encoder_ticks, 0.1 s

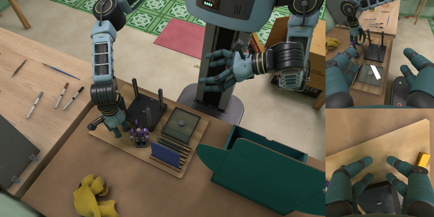R joints 70 28 -81 62 -106 81 -37, 579 -194 48, 0 0 -100, -33 -94 0, 24, tips 19 -20 131, 19 20 131, -19 20 131, -19 -20 131. L joints 12 16 -2 137 -104 96 -118, 378 58 286, 19 -86 -47, -98 -21 0, 83, tips 19 50 131, 19 -50 131, -19 -50 131, -19 50 131. Torso joints 696. Base. Camera 884 183 870, -47 -27 -84, -46 89 -3
2846,2362,1130,2750,847,2973,1629,24,19,-20,131,19,20,131,-19,20,131,-19,-20,131,2185,2233,2030,3612,863,3137,709,83,19,50,131,19,-50,131,-19,-50,131,-19,50,131,696,0,0,2048

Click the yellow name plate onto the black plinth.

2840,2407,1130,2797,846,2977,1647,24,19,-20,131,19,20,131,-19,20,131,-19,-20,131,2185,2233,2029,3613,863,3137,710,84,19,50,132,19,-50,131,-19,-50,131,-19,50,131,696,0,0,2048
